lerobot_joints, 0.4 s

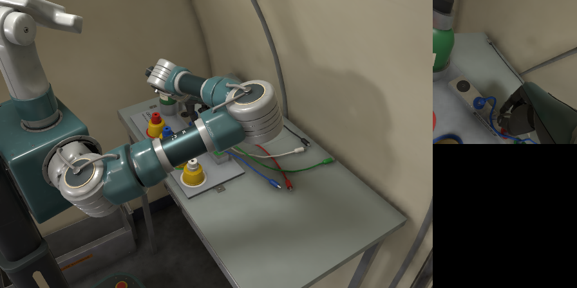R joints 111 27 -105 123 -114 86 -84, 472 -1 79, 1 -12 -99, 100 -1 1, 0, tips 15 36 124, 16 55 126, 7 43 74, -9 40 66, -21 39 60. Torso joints 625. Base. Camera -93 -688 794, 50 55 -67, 74 -67 0
{"j1.pos": 110.7, "j2.pos": 27.1, "j3.pos": -104.6, "j4.pos": 122.9, "j5.pos": -114.4, "j6.pos": 86.1, "j7.pos": -84.0, "grip.pos": 0, "thumb_x.pos": 15.0, "thumb_y.pos": 36.1, "thumb_z.pos": 124.3, "index_x.pos": 16.3, "index_y.pos": 54.8, "index_z.pos": 126.2, "middle_x.pos": 6.6, "middle_y.pos": 43.4, "middle_z.pos": 74.3, "ring_x.pos": -9.4, "ring_y.pos": 39.9, "ring_z.pos": 65.6, "little_x.pos": -21.3, "little_y.pos": 38.9, "little_z.pos": 59.8, "t1.pos": 624.8, "forward.pos": 0.0, "left.pos": 0.0, "turn_left.pos": 0.0}

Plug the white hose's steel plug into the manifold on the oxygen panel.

{"j1.pos": 109.9, "j2.pos": 27.0, "j3.pos": -105.2, "j4.pos": 123.1, "j5.pos": -115.4, "j6.pos": 85.8, "j7.pos": -83.4, "grip.pos": 0, "thumb_x.pos": 15.9, "thumb_y.pos": 44.3, "thumb_z.pos": 122.6, "index_x.pos": 18.1, "index_y.pos": 43.4, "index_z.pos": 122.3, "middle_x.pos": 6.6, "middle_y.pos": 43.4, "middle_z.pos": 71.4, "ring_x.pos": -10.4, "ring_y.pos": 40.9, "ring_z.pos": 63.6, "little_x.pos": -21.3, "little_y.pos": 38.9, "little_z.pos": 57.8, "t1.pos": 624.6, "forward.pos": 0.0, "left.pos": 0.0, "turn_left.pos": 0.0}
